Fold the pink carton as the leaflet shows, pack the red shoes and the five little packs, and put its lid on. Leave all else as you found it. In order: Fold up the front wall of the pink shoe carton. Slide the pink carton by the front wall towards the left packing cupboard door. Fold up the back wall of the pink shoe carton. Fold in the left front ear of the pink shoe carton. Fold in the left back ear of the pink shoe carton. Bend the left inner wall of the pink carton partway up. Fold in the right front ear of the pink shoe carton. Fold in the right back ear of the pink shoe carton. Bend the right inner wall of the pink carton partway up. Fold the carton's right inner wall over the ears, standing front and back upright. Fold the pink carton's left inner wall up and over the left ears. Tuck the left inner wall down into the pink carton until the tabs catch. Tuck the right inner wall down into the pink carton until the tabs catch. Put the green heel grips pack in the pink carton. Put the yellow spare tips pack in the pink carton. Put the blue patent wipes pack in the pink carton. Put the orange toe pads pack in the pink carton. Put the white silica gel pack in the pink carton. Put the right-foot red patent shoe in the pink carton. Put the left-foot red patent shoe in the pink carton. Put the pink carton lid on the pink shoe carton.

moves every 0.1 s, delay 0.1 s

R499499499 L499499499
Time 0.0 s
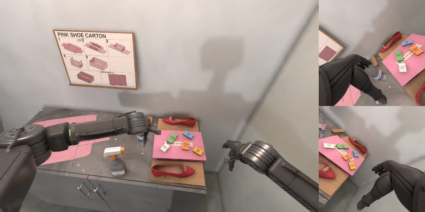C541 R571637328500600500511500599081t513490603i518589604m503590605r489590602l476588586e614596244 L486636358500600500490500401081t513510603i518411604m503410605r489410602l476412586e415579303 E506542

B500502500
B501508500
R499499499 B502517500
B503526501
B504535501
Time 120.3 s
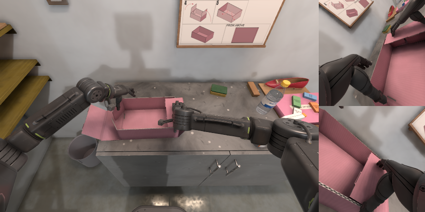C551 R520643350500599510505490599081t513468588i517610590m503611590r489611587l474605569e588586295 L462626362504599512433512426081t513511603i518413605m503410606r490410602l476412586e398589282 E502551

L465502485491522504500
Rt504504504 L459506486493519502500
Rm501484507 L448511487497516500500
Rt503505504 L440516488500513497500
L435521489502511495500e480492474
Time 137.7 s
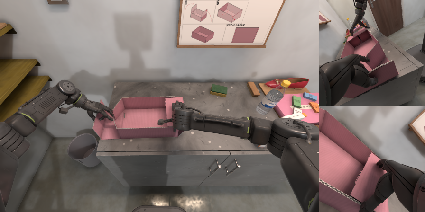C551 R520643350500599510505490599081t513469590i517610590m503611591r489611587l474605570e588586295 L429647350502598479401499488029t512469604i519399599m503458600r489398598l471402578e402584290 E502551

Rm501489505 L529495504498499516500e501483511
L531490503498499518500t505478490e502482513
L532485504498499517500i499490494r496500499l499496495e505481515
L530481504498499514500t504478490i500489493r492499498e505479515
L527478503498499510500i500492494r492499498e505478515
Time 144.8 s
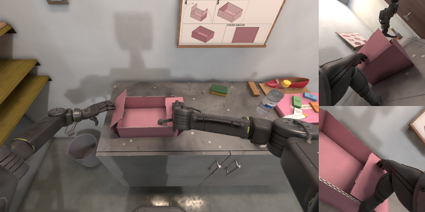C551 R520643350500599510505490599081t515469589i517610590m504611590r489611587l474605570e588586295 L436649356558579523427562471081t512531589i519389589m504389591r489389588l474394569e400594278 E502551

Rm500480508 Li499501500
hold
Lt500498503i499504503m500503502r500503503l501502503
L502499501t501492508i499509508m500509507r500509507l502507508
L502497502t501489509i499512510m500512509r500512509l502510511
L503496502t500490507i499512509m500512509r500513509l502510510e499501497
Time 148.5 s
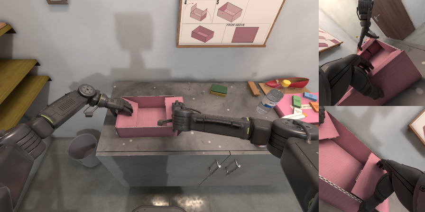C551 R519643350500599512505488599081t516469589i517610590m503609591r489611587l474605570e587586295 L458647358527596501404527497057t512501604i517432605m503431605r490434602l477432592e408589292 E502551

Rt500510507m500480509 L496518501499500513500t501486500i500501500m500497500r500500501l501500500
L497516501499500513500t500491500i500503500m500502500r500501500l500504500
Rm501481509 L497514501500500512500i500505500m500504500r500501500l500505500
Rt500510506 L497512501500500511500t500495500i500506500m500505500r500502500l500504500
L497511501500500510500t500494499i500506500m500505499l500504500e500494504
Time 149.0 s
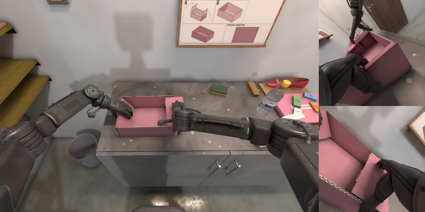C551 R519643350500599512505488599081t515469590i517610590m503609591r489611587l474605570e588586295 L456653358511599500401511497040t513485604i517435605m503429605r490433602l477433592e410588293 E502551

Rm501482508 L497509502499500509500t501492499i500506500m500505500
L496508501499500508500t501491498i500506499m500505499r500502500l500504500
L497507502499500506500t501491498i500506499m500504499l500503500
Rt501510507m501482508 Lt500491498i500506499m500505499r500502500l500504500
Rm501483508 Lt500491498i500505500r500502500
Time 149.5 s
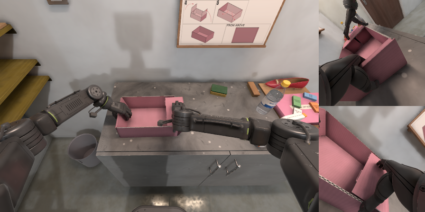C551 R519643350500599512505488599081t515469589i517610590m503609591r489611587l474605570e587586295 L454655358501600500400501497024t513476603i517442604m503437604r490436602l477439592e410586295 E502551

L501503501500500501500t500491498i500505500m500503500r500502500
Lt500494499i500503500l500502500
Rm501484508 Lt500497500i500501500m500501501r500502500l500502500
Lt500500501i500499501m500500501l500502500
L501503502t501497500i500500501
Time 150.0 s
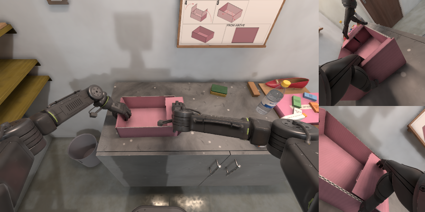C551 R519643350500599512505488599081t514470590i517610590m503609591r489611587l474605570e588586295 L454655358500600500400500497020t513475603i517446604m503440604r490438602l477442592e410586295 E502551

L501504502500500501500t502483495i500507498m500504499r500503499
Rm501485508 L500504502499500503500t502482494i500509498r500503499
L500504502499500504500t502480493i500511497m500506499r500503499l500503500
Rt501509506 L502503502499500504500t502481493i500510497m500505499r500502500
L502503501t502481492i500512496m500504499l500503500
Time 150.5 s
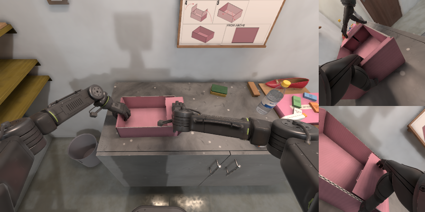C551 R520644350500599512505488599081t514470590i517610590m503610591r489611587l474605570e588586295 L453656358497600500400497497013t513471603i518447604m503445604r490442601l477444592e410586295 E502551

R503516501 L502503501500500502500t502479492i499513496m501504499r500502500l500503500
L501503501t503477490i499514495r500502500
Rm502486507 Lt503476490m500504499r500502500
Lt503475488i500516494m500505498r500502500l500502500
Lt503474488m500506498r500503500
Lt503473487i499517494
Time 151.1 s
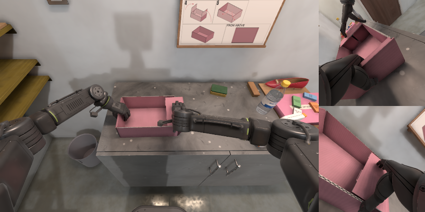C551 R520644350500599512505488599081t514470590i517610590m503610591r489611587l474605570e588587295 L453656358495600500400495497011t513471603i518448604m503447604r490445601l477448592e410585295 E502551

Lt504472486i498517493r500503499l501502500
hold
Rt501508505m501487507 L501504502t504470485i500518493m500506498r500503499
L502503502t505470484i501518493m500506498l500502499
Lt505470483i500518492m500506498
R503514501496500500500 Lt505469482i497518491m500506497r500502500
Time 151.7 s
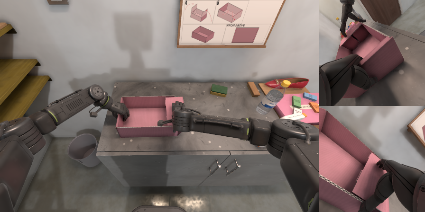C551 R520644350500599512505488599081t514470590i517610590m503610591r489611587l474605570e588587295 L453656358495600500400495497004t513468603i520452604m503450603r490449600l477450592e410585295 E502551

R504508500493499500500t502508506 Lt504468481i494518491m500505498
R505501500489497500500 Lt504467480i497519491m501506498l501501500
R508495500485494499500t502507505m502487506 Lt505467479i500520490r500502500
R510490501484490499500
R514491502487484499500t499500500m501488506 Lt505465478i498521490m500507497r501503499
